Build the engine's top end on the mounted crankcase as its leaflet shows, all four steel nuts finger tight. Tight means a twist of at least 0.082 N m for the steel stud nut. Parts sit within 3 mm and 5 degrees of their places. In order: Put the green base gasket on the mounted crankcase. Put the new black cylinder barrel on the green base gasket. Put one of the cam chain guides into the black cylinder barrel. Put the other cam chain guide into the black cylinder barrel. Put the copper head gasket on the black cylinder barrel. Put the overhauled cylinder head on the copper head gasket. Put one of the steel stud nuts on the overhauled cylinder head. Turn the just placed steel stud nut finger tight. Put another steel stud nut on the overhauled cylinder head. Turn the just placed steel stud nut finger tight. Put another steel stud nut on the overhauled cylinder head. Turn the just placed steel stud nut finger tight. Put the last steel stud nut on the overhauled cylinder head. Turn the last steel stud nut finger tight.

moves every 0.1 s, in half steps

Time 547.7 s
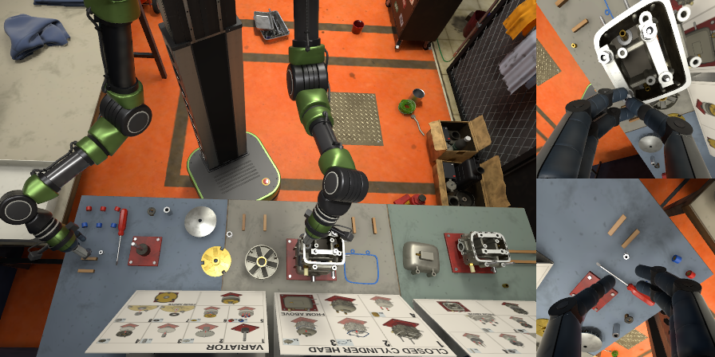C566 R371737299500600500426500567025t500478645i512520647m488520647e413677378 L542708304505600508443509418000t500509643i512494646m488506641e536664399

L505500507500514500500
L505500507500526500500i500517491
L506500505500536500500t500487494
L508500506500538500500
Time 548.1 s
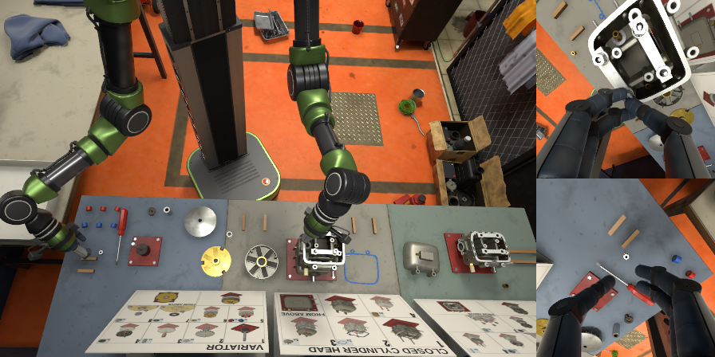C566 R371737299500600500426500567025t500478645i512520647m488520647e413677378 L542708304506600507431509428000t500507642i512494646m488508640e536663398

L509500505500526500500t500486493i500515493
L507500504500514500500
hold
Lm500501500
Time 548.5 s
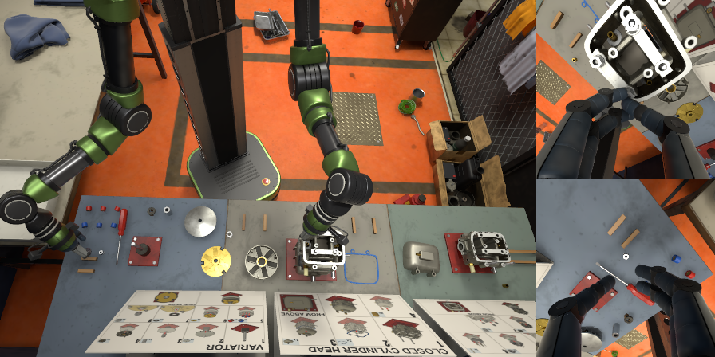C566 R371737299500600500426500567025t500478645i512520647m488520647e413677378 L542708305507600506425509434000t500503641i512495646m488508639e537663397

Lt500490495i500515493
Li500515493
L502500501500500500500
Lt500491496i500515493m500501500
